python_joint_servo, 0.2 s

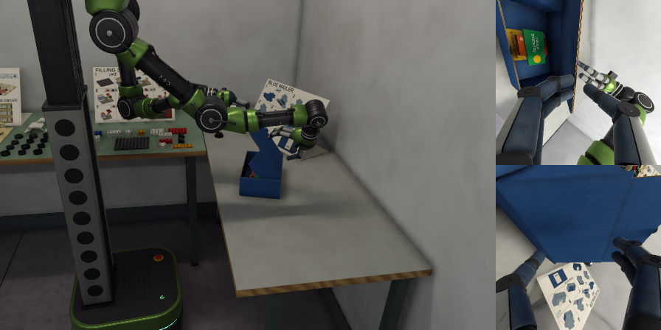R joints 10 41 55 24 -98 -145, 637 -190 985, -45 70 -55, -60 22 77, 98, tips 0 -58 146, 12 57 147, -12 57 147. L joints -50 -1 117 -55 -37 -133, 518 -131 1075, 74 -28 -62, 58 -22 79, 13, tips 0 16 145, 12 -15 146, -12 -14 146. Torso joints 676. Base. Camera 145 -1480 1613, 24 85 -46, 97 -25 4
right.servo_j([0.178, 0.721, 0.968, 0.412, -1.706, -2.530])
right.gripper.move(0.098)
right.move_thumb(0.000, -0.058, 0.146)
right.move_index(0.012, 0.057, 0.147)
right.move_middle(-0.012, 0.057, 0.147)
left.servo_j([-0.874, -0.016, 2.038, -0.951, -0.642, -2.321])
left.gripper.move(0.013)
left.move_thumb(0.000, 0.016, 0.145)
left.move_index(0.012, -0.015, 0.146)
left.move_middle(-0.012, -0.014, 0.146)
torso.move(0.676)
base.move(0.000, 0.000, 0.000)

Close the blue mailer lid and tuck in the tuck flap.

right.servo_j([0.179, 0.719, 0.972, 0.409, -1.703, -2.527])
right.move_index(0.012, 0.056, 0.147)
right.move_middle(-0.012, 0.056, 0.147)
left.servo_j([-0.873, -0.015, 2.037, -0.951, -0.640, -2.320])
left.gripper.move(0.014)
left.move_middle(-0.012, -0.015, 0.146)
